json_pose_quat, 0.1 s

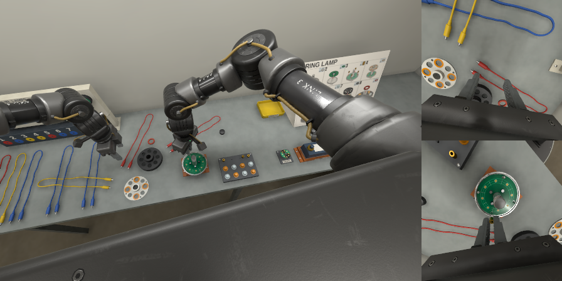R 467 -13 879, 0 0 -100, -74 67 0, 10. L 539 269 872, 0 -1 -100, 100 -7 0, 53. Base. Head -15 60. Camera 115 -17 1543, 48 -13 -87, -26 -97 0
{"right": {"position": [0.467, -0.013, 0.879], "rotation": [0.002, -0.408, 0.913, 0.001], "gripper": 0.010}, "left": {"position": [0.539, 0.269, 0.872], "rotation": [0.002, 0.730, 0.683, -0.002], "gripper": 0.053}, "base": [0.000, 0.000, 0.000], "head": [-0.263, 1.046]}

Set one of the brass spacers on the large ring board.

{"right": {"position": [0.467, -0.013, 0.874], "rotation": [0.002, -0.407, 0.913, 0.002], "gripper": 0.007}, "left": {"rotation": [0.001, 0.730, 0.683, -0.003]}}
